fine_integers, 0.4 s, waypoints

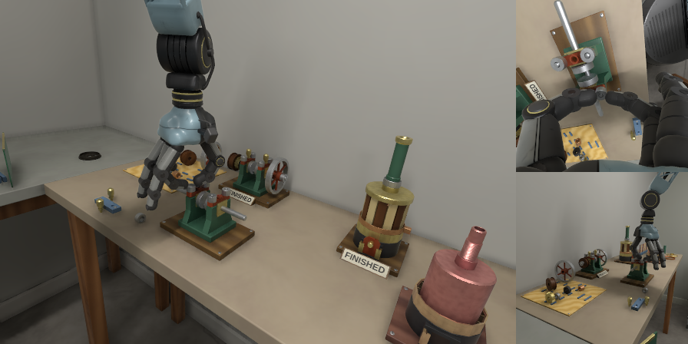R 560 -109 978, 3 -2 -100, -86 50 -3, 12, tips 0 -20 158, 30 95 176, 0 15 160, -30 95 177. Base. Camera 68 -464 1253, 87 35 -36, 40 -91 9
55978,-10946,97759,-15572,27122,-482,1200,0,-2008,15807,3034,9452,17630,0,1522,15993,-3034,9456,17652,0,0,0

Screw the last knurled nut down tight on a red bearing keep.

56131,-10898,97744,-2802,31291,11,0,0,-1478,15587,3034,9459,17624,0,779,15621,-3034,9514,17597,9,-3,3
